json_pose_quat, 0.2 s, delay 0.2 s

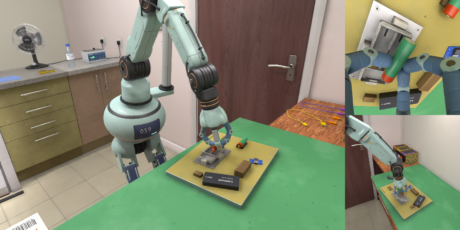R 515 59 55, 19 14 -97, 93 30 23, 11, tips 0 -23 133, 7 6 133, -7 6 133. Camera 1038 -436 487, -79 47 -40, 53 85 -5
{"arm": {"position": [0.515, 0.059, 0.055], "rotation": [0.036, 0.580, 0.806, 0.115], "gripper": 0.011, "thumb": [0.000, -0.023, 0.133], "index": [0.007, 0.006, 0.133], "middle": [-0.007, 0.006, 0.133]}}

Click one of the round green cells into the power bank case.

{"arm": {"position": [0.515, 0.059, 0.052], "rotation": [0.036, 0.574, 0.810, 0.116], "gripper": 0.000, "thumb": [0.000, -0.016, 0.129], "index": [0.000, 0.000, 0.127], "middle": [-0.001, 0.000, 0.128]}}
